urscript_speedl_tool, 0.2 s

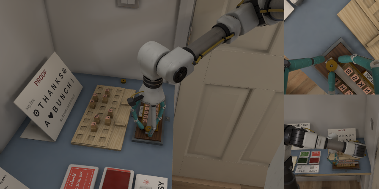R 53 637 575, 0 100 -1, -17 1 99, 35, tips 0 -24 199, 20 12 199, -20 12 199. Base. Camera 691, 3 64 77, 100 -5 0

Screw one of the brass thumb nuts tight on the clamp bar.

speedl(in_tool([0.000, 0.000, 0.000, 0.00, 0.00, 0.00]), a=5)
rq_move(217)
set_thumb([0.000, 0.010, 0.000])
set_index([-0.011, -0.006, 0.000])
set_middle([0.010, -0.008, 0.000])
set_base([0.000, 0.000, 0.00])
